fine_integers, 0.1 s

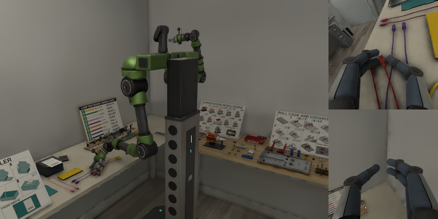R 298 -550 821, 86 -50 -13, -49 -87 8, 15, tips 0 -16 145, 12 16 147, -12 15 147. L 311 369 19, -35 81 -47, 90 15 -41, 16, tips 0 16 145, 12 -17 146, -12 -17 147. Base. Camera -833 1287 804, 53 -80 -26, -83 -55 -1
29754,-55024,82126,20549,-4692,17593,1499,0,-1641,14535,1151,1593,14671,-1152,1543,14662,31099,36946,1877,-15306,-14137,-4161,1632,0,1616,14464,1152,-1709,14637,-1151,-1744,14683,0,0,0

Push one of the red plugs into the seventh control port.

29780,-54974,82160,20561,-4698,17586,1498,0,-1639,14536,1151,1595,14672,-1152,1543,14662,30865,36982,1462,-15363,-14094,-4002,385,0,716,14464,1152,-1677,14638,-1152,157,13883,2,-2,2
